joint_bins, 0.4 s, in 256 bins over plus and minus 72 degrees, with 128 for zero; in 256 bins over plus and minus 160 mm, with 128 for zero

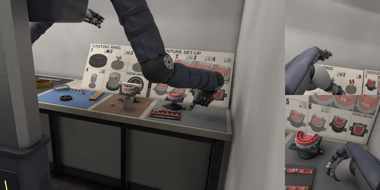R joints -9 26 29 72 71 -54 -30, 416 -482 40, 14 44 -89, 97 -25 3, 5, tips 16 33 124, 16 62 126, 7 44 68, -10 42 60, -22 40 55. L joints 16 13 -21 122 16 -56 60, 561 36 395, 39 -74 -55, -92 -26 -29, 96, tips 15 12 123, 21 -106 124, 4 -106 125, -13 -107 122, -28 -104 102. Torso joints 929. Base. Camera -594 -497 410, 92 23 -31, 25 -97 3

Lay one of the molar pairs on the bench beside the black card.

133 128 134 108 148 118 109 0 128 128 128 128 128 128 128 128 128 128 128 128 128 128 128 128 128 128 128 128 128 128 255 128 128 128 128 128 128 128 128 128 128 128 128 128 128 128 128 128 128 128
